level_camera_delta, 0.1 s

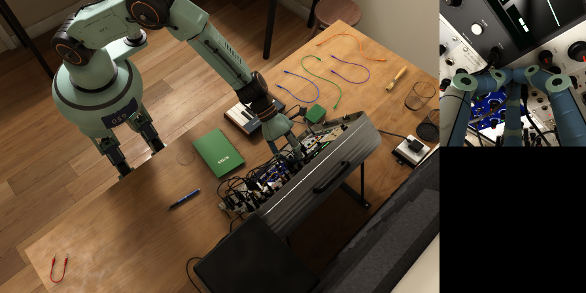R 206 891 468, 54 57 -62, -52 -35 -78, 1, tips 0 -8 145, 7 4 145, -8 5 145. Base. Camera 1099, -2 87 50, 100 3 0

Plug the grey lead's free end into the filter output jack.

R504505495500500500503t500514492i483490488m517490488
